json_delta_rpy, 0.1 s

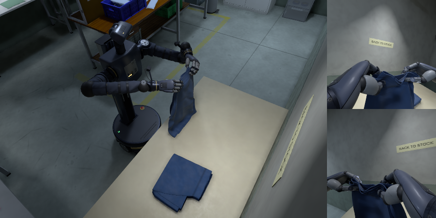R 615 -66 1231, 26 82 -51, 88 1 47, 1, tips 14 44 122, 20 60 126, 3 58 125, -12 53 122, -27 55 109. L 615 41 1231, 26 -82 -51, -88 1 -47, 0, tips 16 -44 122, 20 -60 126, 4 -58 125, -12 -53 122, -28 -54 109. Base. Camera 1153 -858 2147, -42 48 -77, 80 59 -7

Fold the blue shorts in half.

{"right": {"position": {"x": 7.6, "y": 0.0, "z": 6.0}, "rotation": {"roll": 0.1, "pitch": 0.6, "yaw": -0.2}}, "left": {"position": {"x": 8.1, "y": 0.2, "z": 5.9}, "rotation": {"roll": -0.1, "pitch": 0.4, "yaw": -0.1}}}
